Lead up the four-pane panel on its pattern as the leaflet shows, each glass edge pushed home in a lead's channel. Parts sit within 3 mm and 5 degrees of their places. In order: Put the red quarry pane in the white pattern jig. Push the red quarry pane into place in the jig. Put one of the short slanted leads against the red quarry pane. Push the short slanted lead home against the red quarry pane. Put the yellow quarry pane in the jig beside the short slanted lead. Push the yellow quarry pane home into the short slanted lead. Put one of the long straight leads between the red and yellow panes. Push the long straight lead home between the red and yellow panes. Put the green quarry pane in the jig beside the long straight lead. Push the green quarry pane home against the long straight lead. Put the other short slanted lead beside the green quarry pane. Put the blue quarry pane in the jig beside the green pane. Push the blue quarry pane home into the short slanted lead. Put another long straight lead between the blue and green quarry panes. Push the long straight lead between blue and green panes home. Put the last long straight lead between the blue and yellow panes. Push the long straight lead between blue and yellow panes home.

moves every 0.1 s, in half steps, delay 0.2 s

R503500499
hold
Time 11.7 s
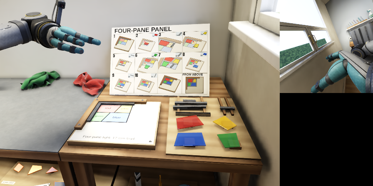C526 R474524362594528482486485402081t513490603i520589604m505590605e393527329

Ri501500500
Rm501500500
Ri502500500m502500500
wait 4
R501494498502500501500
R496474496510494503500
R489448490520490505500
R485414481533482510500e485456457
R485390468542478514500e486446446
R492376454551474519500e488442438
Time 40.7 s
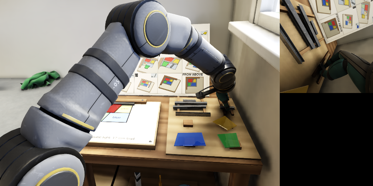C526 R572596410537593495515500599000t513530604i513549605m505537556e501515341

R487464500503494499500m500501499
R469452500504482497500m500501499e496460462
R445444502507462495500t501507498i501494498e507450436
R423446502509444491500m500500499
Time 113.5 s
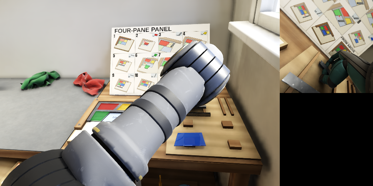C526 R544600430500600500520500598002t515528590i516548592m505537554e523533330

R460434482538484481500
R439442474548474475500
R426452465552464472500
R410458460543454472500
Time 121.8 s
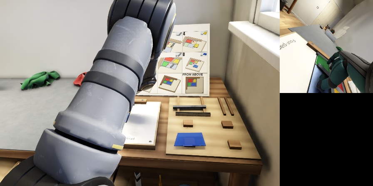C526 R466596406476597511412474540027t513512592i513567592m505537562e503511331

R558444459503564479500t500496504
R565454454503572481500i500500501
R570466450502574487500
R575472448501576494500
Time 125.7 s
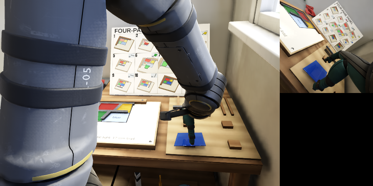C526 R531589368504600507506493600072t512498604i520581607m505584605e493489298

R501526503t500500501i500499500m500499500
R499512502
Rt500499500i500497500
hold
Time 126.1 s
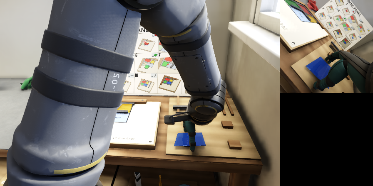C526 R532596370500600500506500600070t512499604i520583605m505581605e500492302

hold
hold
Rt500505500i500494500m500495500
hold
Rt500505500i500494500m500495500
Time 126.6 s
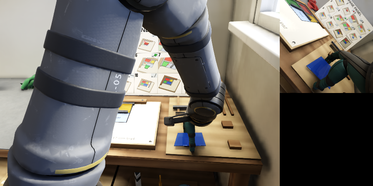C526 R532597370500600500506500600069t512498604i520580605m505580605e501492302

Rt500505500i500494500m500495500
Rt500505500i500494500m500495500
Rt500505500i500494500m500495500
Rt501500500i501500500m500495500
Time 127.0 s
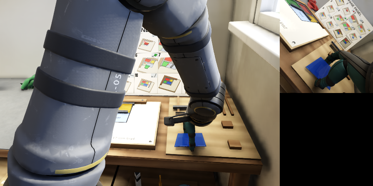C526 R532597370500600500506500600056t512504604i520572605m505573605e501492302

Rt500503500i500499500m500499500
Rt500507500i500497500m500499500
hold
Rt500507500m500498500
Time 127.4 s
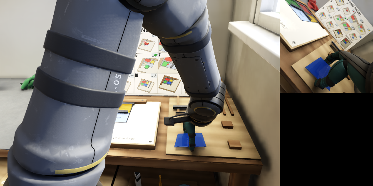C526 R532597370500600500506500600054t513504604i520571605m505571605e501492302

hold
Rm500497500
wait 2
R502494501
R499488502
R496470504503500499500
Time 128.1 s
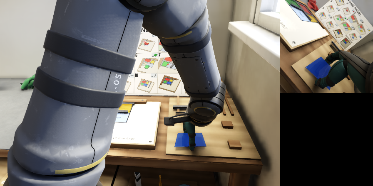C526 R532597370500600500506500600053t512505604i520571605m505571605e501492302

R486454506507502499500
R462436519516502499500
R434430530527502500500
R408436546528504503500
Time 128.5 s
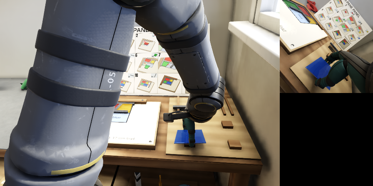C526 R531593370501600501506499600053t512505604i520571605m505571605e498491301

R390448555524504505500
R380464563514504507500
R376478566507504508500
R375490568503504508500
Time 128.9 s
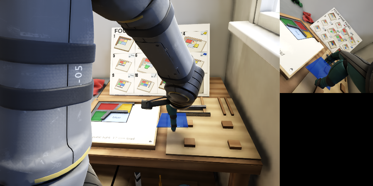C526 R518582377500599515509485598053t512505604i520571605m505571605e487488296

R378500567498506508500
R394508557493504505500
R413516546487504503500
R430518539485502499500e490508542
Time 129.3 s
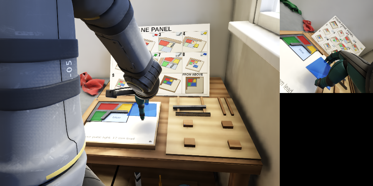C526 R498580388496598518512482598053t512505604i520571605m505571605e483487297

R438522536484502497500e478510549
R438532534479502494500e472514557
R445538531479502492500e473518558
R460542523483502494500
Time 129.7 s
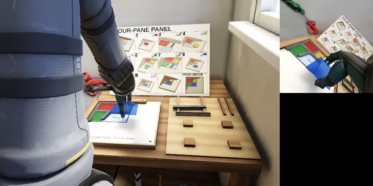C526 R484583394496599510514490599053t512505604i520571605m505571605e482489303

R476534513
R490522506496500498500
hold
hold
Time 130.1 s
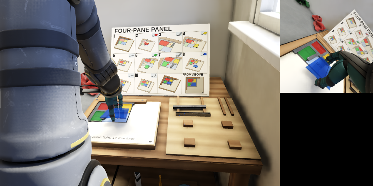C526 R477589398500600500515500599053t512505604i520571605m505571605e478491312

hold
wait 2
Rt501507500i499496500
hold
hold
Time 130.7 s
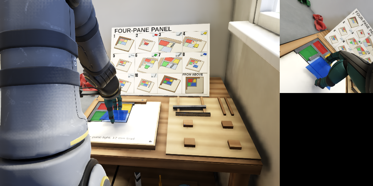C526 R476591398500600500515500599053t512505604i520571605m505571605e478492313

R501508503500504500500
R501518503500506500500
R500522504
R501520503
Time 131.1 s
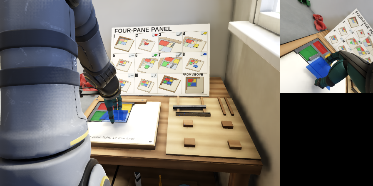C526 R476591398500600500515500599053t513505604i520570605m505571605e477492313

hold
hold
hold
hold
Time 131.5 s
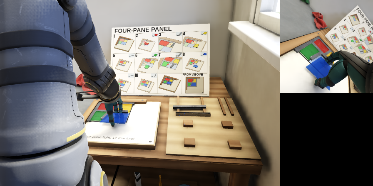C526 R476594399500600500517500599053t513505604i520570605m505571605e474493316

Rt500505500i500497500m500498499
Rt500502500i500499500m500499500
Rt500499500i500501500m500501500
Rt500499500i500502500m500502500
